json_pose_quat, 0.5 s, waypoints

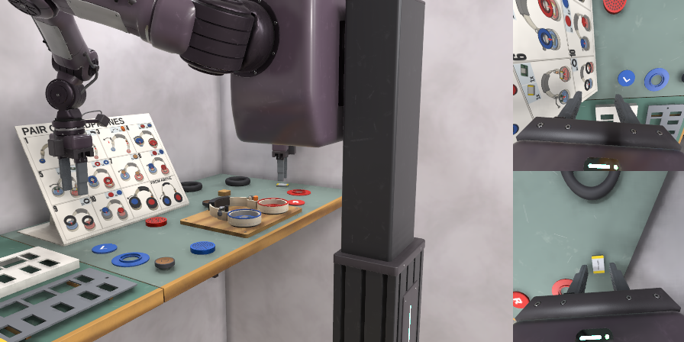R 444 -573 36, 0 0 -100, 34 -94 0, 40. L 546 158 131, 0 0 -100, -99 14 0, 61. Base. Camera -394 803 375, 55 -81 -20, -83 -56 -1
{"right": {"position": [0.444, -0.573, 0.036], "rotation": [0.001, -0.985, -0.171, -0.002], "gripper": 0.040}, "left": {"position": [0.546, 0.158, 0.131], "rotation": [0.001, 0.656, -0.754, 0.001], "gripper": 0.061}, "base": [0.000, 0.000, 0.000]}

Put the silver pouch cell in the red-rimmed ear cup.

{"right": {"position": [0.444, -0.572, 0.036], "rotation": [0.000, -0.985, -0.171, -0.002]}}
